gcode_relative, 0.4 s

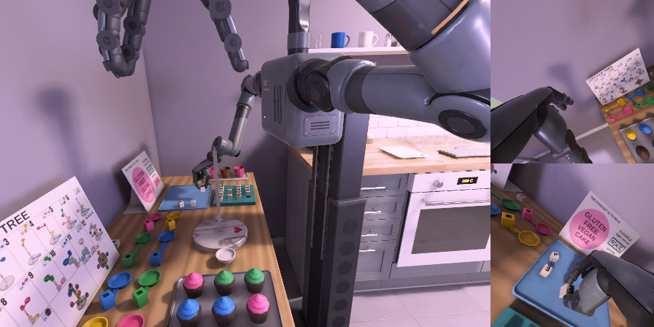R 353 -375 78, 1 -1 -100, 97 -23 1, 6, tips 16 30 123, 25 60 125, 6 45 64, -13 42 56. L 391 464 571, 0 0 -100, -100 0 0, 96, tips 17 13 122, 29 -106 123, 6 -107 125, -18 -107 121. Base. Camera 395 752 549, -21 -93 -31, -97 23 -3

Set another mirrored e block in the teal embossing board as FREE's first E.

T1 G91 G1 X-90.5 Y11.6 Z-0.2 A0.0 B0.0 C-11.5 S0.0
